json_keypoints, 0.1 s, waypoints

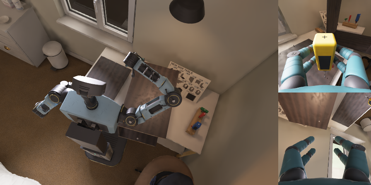R 403 -150 1459, 51 0 -86, -22 97 -13, 50, tips 19 -33 131, 19 33 131, -19 34 131, -19 -33 131. L 361 221 972, 49 -82 -28, -86 -51 -1, 34, tips 19 25 130, 19 -25 130, -19 -25 130, -19 26 131. Base. Camera -231 -279 2448, 41 4 -91, 29 -95 8
{"right": {"points": [341.5, -149.5, 1561.9, 410.6, -183.6, 1463.3, 395.2, -115.6, 1454.1], "thumb": [18.7, -33.0, 130.9], "index": [18.6, 33.5, 130.8], "middle": [-18.6, 33.8, 130.7], "ring": [-18.6, -33.4, 131.0]}, "left": {"points": [302.2, 320.3, 1005.7, 338.2, 207.6, 971.9, 384.7, 235.3, 972.6], "thumb": [19.4, 25.2, 130.0], "index": [18.6, -25.1, 130.5], "middle": [-18.6, -24.7, 130.0], "ring": [-18.6, 25.8, 130.6]}, "base": [0.0, 0.0, 0.000]}

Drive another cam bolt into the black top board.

{"right": {"points": [341.9, -149.6, 1562.0, 410.3, -184.2, 1463.2, 395.5, -116.2, 1454.1], "thumb": [18.6, -32.9, 130.7], "index": [18.6, 33.4, 130.9], "middle": [-18.6, 33.4, 130.6], "ring": [-18.6, -33.9, 131.0]}, "left": {"points": [297.2, 317.5, 1004.8, 339.8, 208.6, 971.5, 374.0, 229.1, 972.0], "thumb": [18.9, -14.4, 107.3], "index": [18.6, 28.2, 88.4], "middle": [-18.6, 28.3, 89.0], "ring": [-18.6, -28.3, 89.4]}, "base": [0.3, 0.0, 0.000]}
